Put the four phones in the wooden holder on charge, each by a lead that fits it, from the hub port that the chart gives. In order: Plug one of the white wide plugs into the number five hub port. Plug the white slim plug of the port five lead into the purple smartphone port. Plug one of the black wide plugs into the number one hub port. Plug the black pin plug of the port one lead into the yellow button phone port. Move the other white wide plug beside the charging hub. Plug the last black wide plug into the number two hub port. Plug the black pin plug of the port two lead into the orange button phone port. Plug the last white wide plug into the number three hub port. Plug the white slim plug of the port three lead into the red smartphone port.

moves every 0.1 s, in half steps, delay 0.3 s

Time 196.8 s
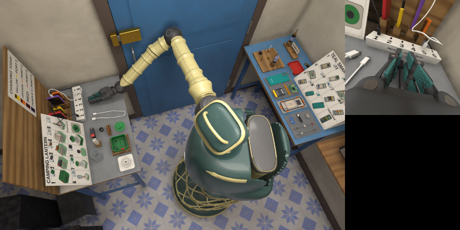C566 R351864447408533480478497597015e493782509

R495448479484554476500
R491448480475550471500
R485452483469546465500
R481458485465540464500
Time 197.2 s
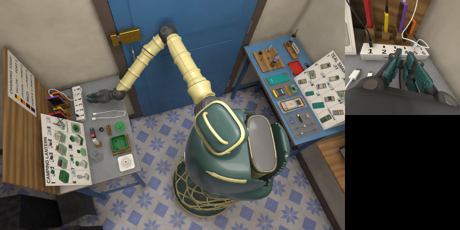C566 R351854444409541510512503599015e485772505

R477464484464536463500
R474470484462532461500
R471474484461528460500e461466466
R470480485459528461500
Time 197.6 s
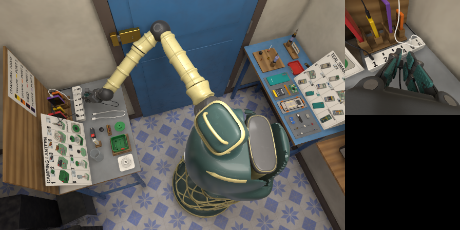C566 R349845441428565523544517588015e475757497

R469486487459528461500
R466490490458526460500
R463494490458526457500
R463500490459528459500
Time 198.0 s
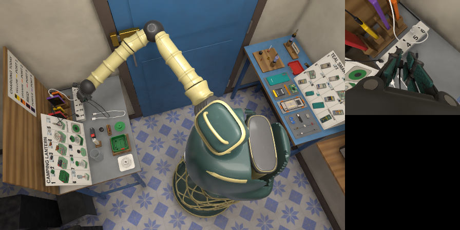C566 R343840438455588514567524570015e466749489

R462504491461528460500
R463508492462526461500
R464510491468524464500
R469512492477520472500
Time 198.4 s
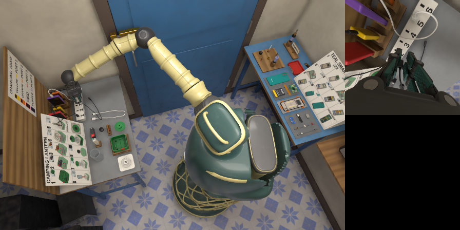C566 R334839436489599488588516545015e451755479

R477510495484514482500
R487506496491508489500
R493502499496504493500
R494500497
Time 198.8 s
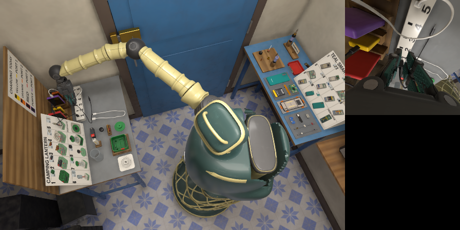C566 R327842434507595469595503530015e440764469

R497500497500502500500
hold
hold
R501500499
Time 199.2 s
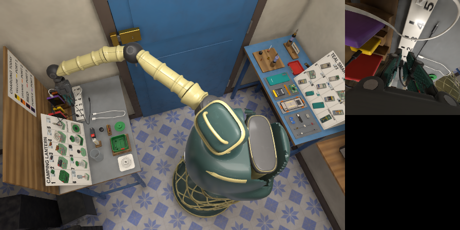C566 R326842434509594467596500528015e438766467

hold
hold
hold
R501508499
